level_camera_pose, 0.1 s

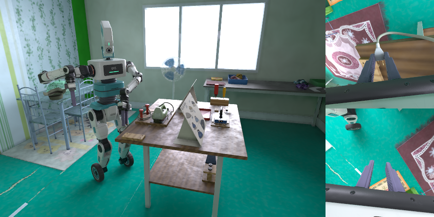R -673 461 1479, 1 100 0, 47 -1 -88, 34. L -295 623 1458, 4 87 -48, 38 43 82, 26. Base. Camera 679, 0 32 95, 100 0 0
R332615620501600500547499412034 L426656614504587452538543582026 B500500500

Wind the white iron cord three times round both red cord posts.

L427656614504587450538545581017
